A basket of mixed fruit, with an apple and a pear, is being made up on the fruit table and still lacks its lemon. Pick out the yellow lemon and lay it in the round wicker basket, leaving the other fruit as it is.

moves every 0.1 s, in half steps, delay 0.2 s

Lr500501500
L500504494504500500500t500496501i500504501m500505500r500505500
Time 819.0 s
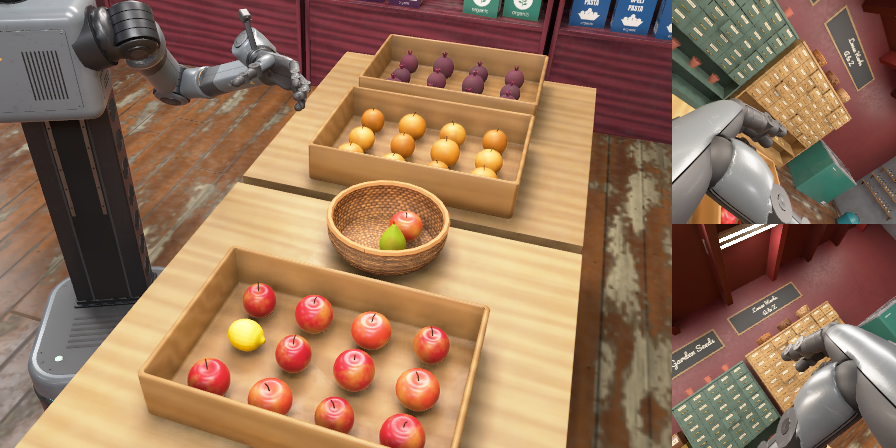C538 R336643439597501523521462410096t517487622i529606624m506607625r482607621e237661523 L470639536474499403403499526096t517513622i529394624m506393625r482393621e400687636

L499512482510500500500
L499524466518500497500i500505501m500505500r500505500
L499536452528500497500t500496501i500502500m500501500r500504500
L496544438534502497500t500491502i500504501m500501500
L496550428536502495500t500497500i500502500m500503500
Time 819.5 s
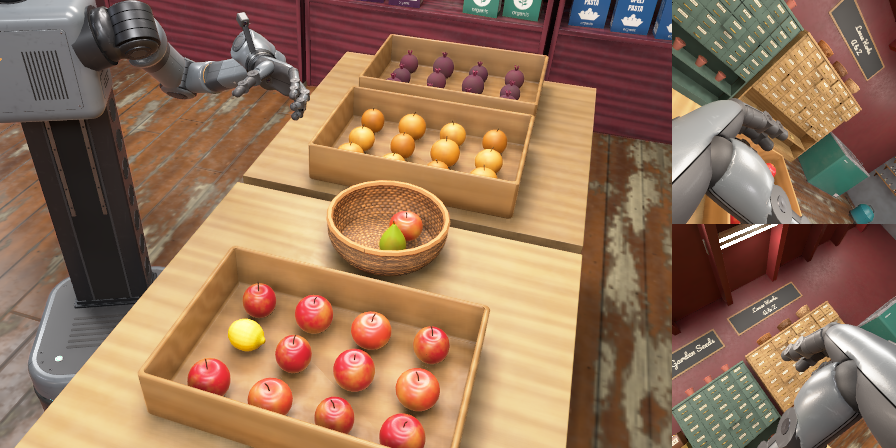C538 R336643439597501523521462410096t517487622i529606624m506607625r482607621e237661523 L469645529474512404404497526093t517508623i528400625m506398625r483400621e408681641

L498556422536502493500t500496500m500501500e598464487
L498560418536502491500t500494501i500504501m500502500e599476463
L500562414536502489500t500502500i500499500m500501500e599482447
L500562414534504487500
L498564416530504487500
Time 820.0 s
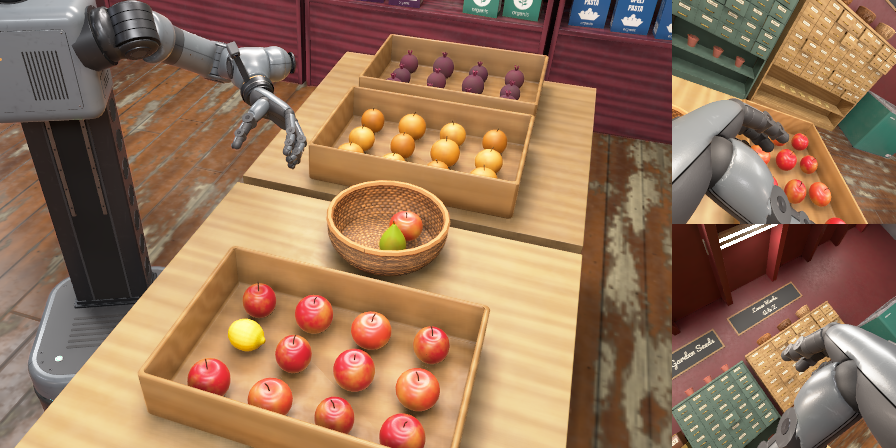C538 R336643439597501523521462410096t517487622i529606624m506607625r482607621e237661523 L469662508473545415404495527082t517500625i528404626m506401625r483401621e435672635

L498566416528504485500
L498568416526506485500
L498570418522506485500
L496572420518506485500e536506419
L494574422516506486500e526514417
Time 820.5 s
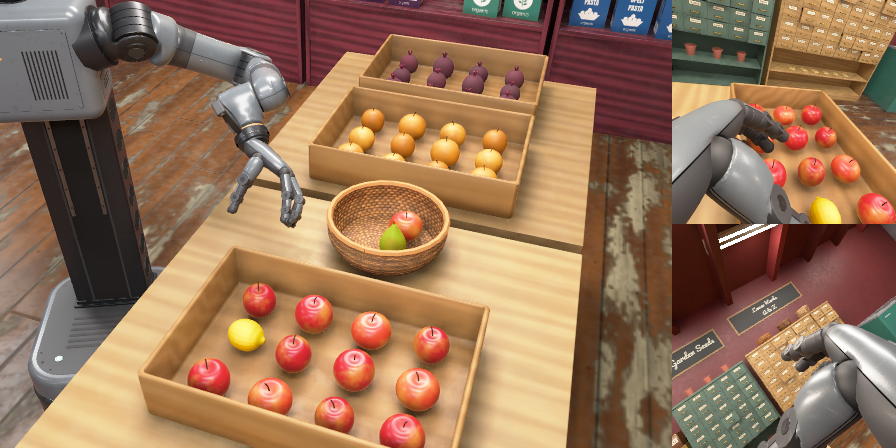C538 R336643439597501523521462410096t517487622i529606624m506607625r482607621e237661523 L468682485477567430405501532087t517505624i528401625m506401625r483401621e454668614

L492576428514506486500e516516424
L490578436512506488500e504522432
L491566448508504490500
L491550464504504494500
L491528482502502498500
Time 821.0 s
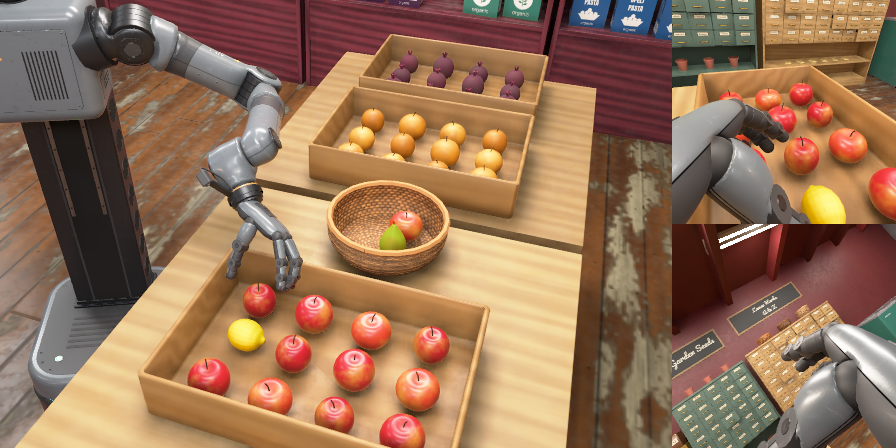C538 R336643439597501523521462410096t517487622i529606624m506607625r482607621e237661523 L467702467483578439408509537087t517505624i528401625m506401625r483401621e457673595

L494510494
L498502500500500500500
L500500500
hold
L496512494500504500500
L490530486498508500500
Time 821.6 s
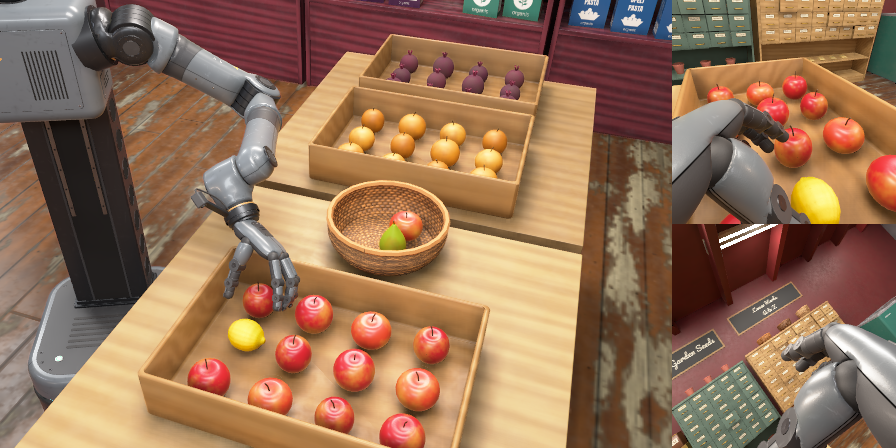C538 R336643439597501523521462410096t517487622i529606624m506607625r482607621e237661523 L466706465483579440408510538087t517505624i528401625m506401625r483401621e457674592

L485544478496510500500
L485552474498510500500
L487546474498508500500r500503500
L491534478t500496501i500502500m500502500
L494520486t500498500m500503500
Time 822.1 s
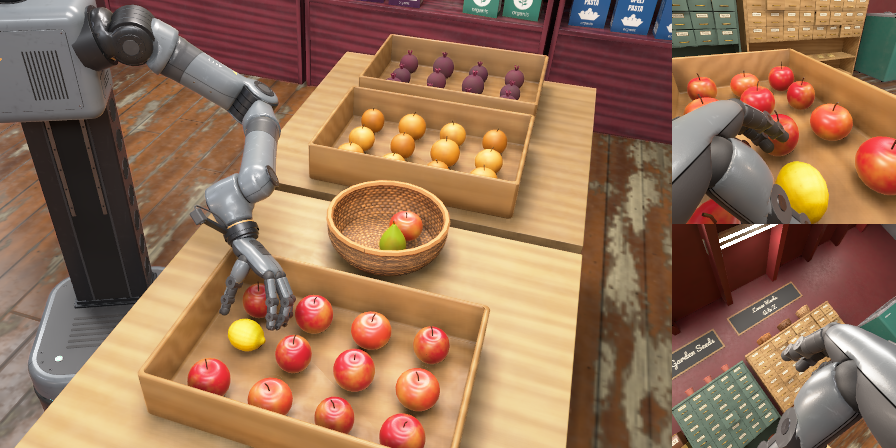C538 R336643439597501523521462410096t517487622i529606624m506607625r482607621e237661523 L463716460479578441411510545087t517505624i528401625m506401625r483401621e455677588

L498508496t500499500i501500500m500501500r500501500
Lt500496500i500502500m500501500
Lt500502500i500499500r500502500
Lt500498500i500502500m500502500r500505500
Lt500500499m500503500r500503500
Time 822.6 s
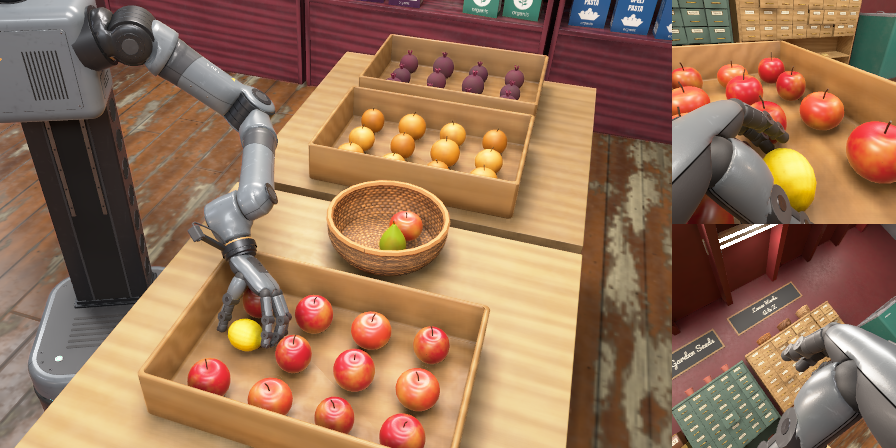C538 R336643439597501523521462410096t517487622i529606624m506607625r482607621e237661523 L462720457478577440412510546081t517501624i528404625m506403625r483405621e454679586

Lt500494499i499507500m500508500r501506500
Lt500491499i499510499m500512500r501511500
Lt500489500i499510500m500512500r501512500
Lt500488500i499511500m500512500r501511500
Lt500498500i500501500m500501500r500501500
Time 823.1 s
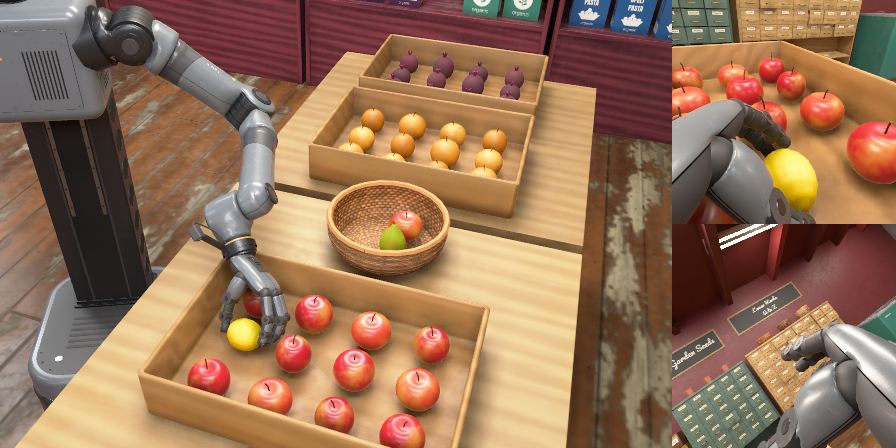C538 R336643439597501523521462410096t517487622i529606624m506607625r482607621e237661523 L462720457478577440412510546066t517495623i527414625m506412625r484418621e454679586

Lt500493500i500501500m500502499r500499500
Lt500488500i500504500m500504499
Lt500487500
Li500505500
hold
hold
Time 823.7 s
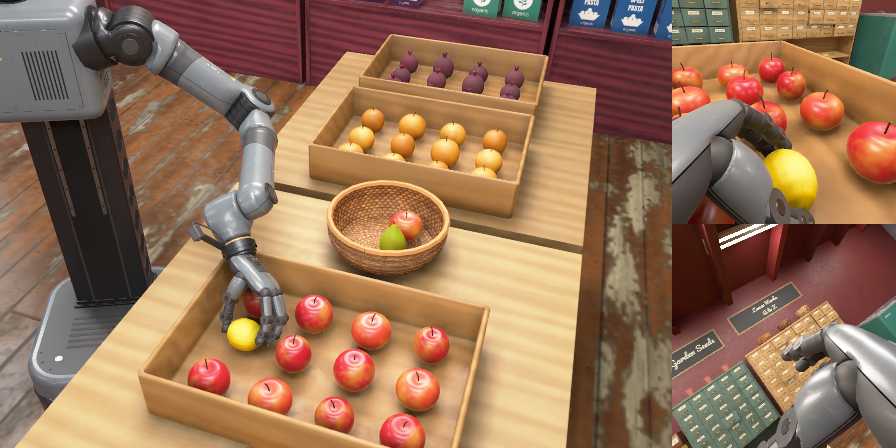C538 R336643439597501523521462410096t517487622i529606624m506607625r482607621e237661523 L462720457478577440412510546063t517493624i527416625m506412625r484420621e454679586

L502484506t501488500
L504466512500498502500
L509444522500494502500e509486520
L513426532498490502500e509482528
L517418540498486504500e511480532
L523418545498480506500
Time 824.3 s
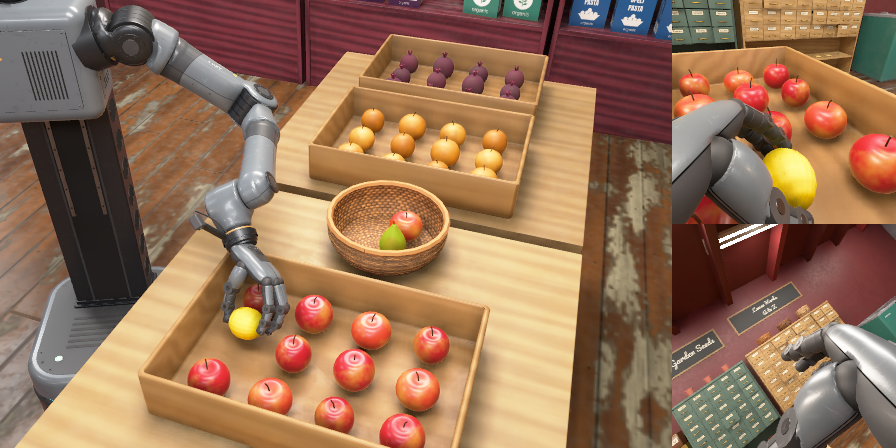C538 R336643439597501523521462410096t517487622i529606624m506607625r482607621e237661523 L463711461479577439410509543062t517492624i527416625m506412625r484420621e456676591

L534428555496474506500
L542444563496468508500
L548462569498466508500r500501500
L550476571500466508500e485504540
L552488571502466508500
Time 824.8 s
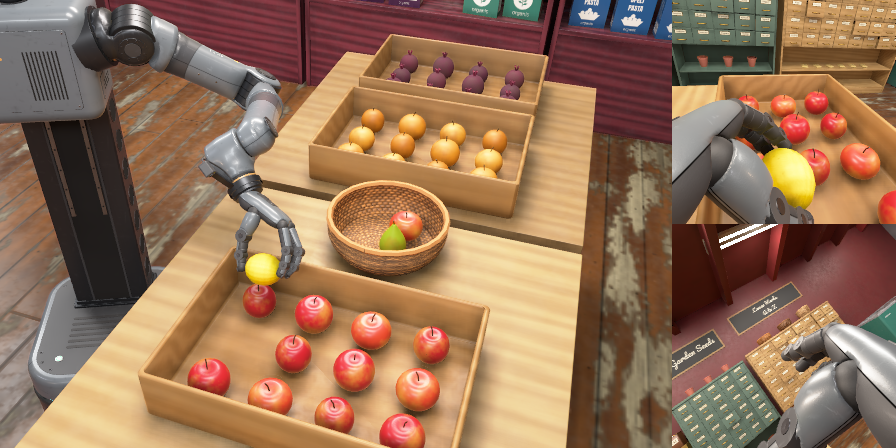C538 R336643439597501523521462410096t517487622i529606624m506607625r482607621e237661523 L473692475490574434402505520062t517492624i527416625m506412625r484420621e456672602

L552498571504466508500
L548504569506466508500
L548506567508466508500
L548508563510466508500
L546508561512468510500e506484510
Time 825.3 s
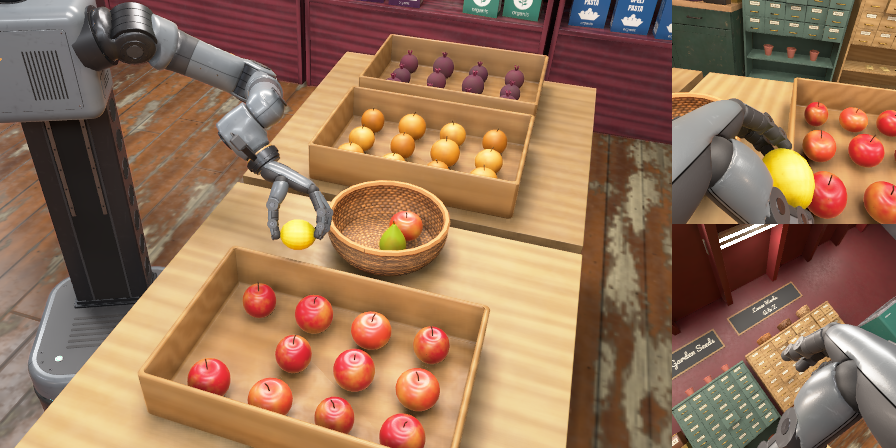C538 R336643439597501523521462410096t517487622i529606624m506607625r482607621e237661523 L487690495506576435401497488062t517492624i527416625m506412625r485421621e453672610

L544510561512468510500e518460513
L544512559512468508500e522448515
L544512559512468508500e518454511
L544514559512468508500e518454505
L544516561512468508500e514462504
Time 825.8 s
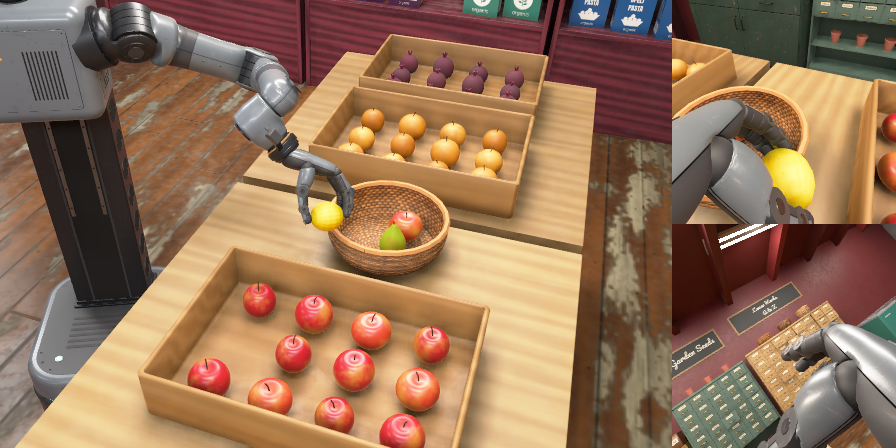C538 R336643439597501523521462410096t517487622i529606624m506607625r482607621e237661523 L500693512518583448410492458062t517492624i527416625m506412625r485421621e457662614

L544518561512468508500e514460502
L544526561512470508500e508472504
L542534557510476506500e504480504
L529538539506486502500e504478506
L515534520502494500500e504486502
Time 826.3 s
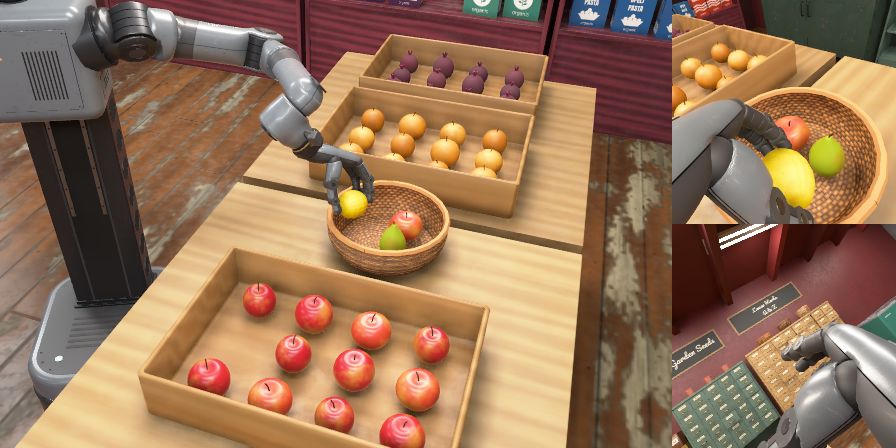C538 R336643439597501523521462410096t517487622i529606624m506607625r482607621e237661523 L513699529524590464427493432062t517492624i527416625m506412625r485421621e460654615

L506520508
hold
hold
hold
L500516498504498504500
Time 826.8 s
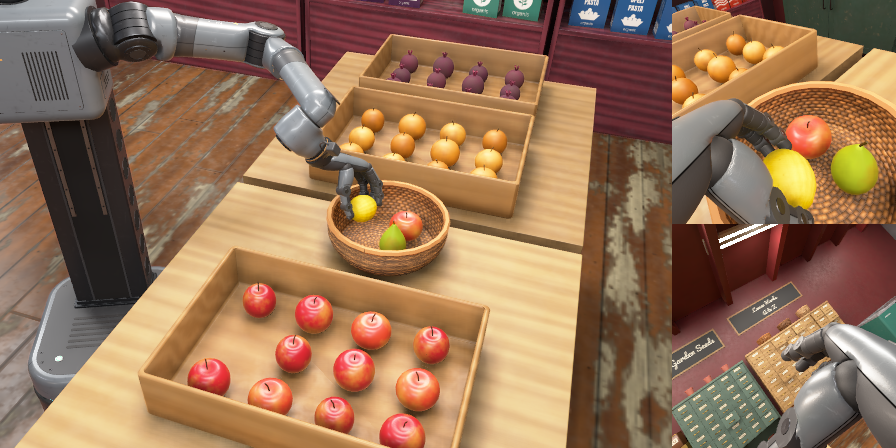C538 R336643439597501523521462410096t517487622i529606624m506607625r482607621e237661523 L516705533526591466430493429062t517492624i527416625m506412625r485421621e460652616

L502534496508494508500
L506542496510494508500
L506546496510494510500
L502538496508496506500
L500528498504498502500
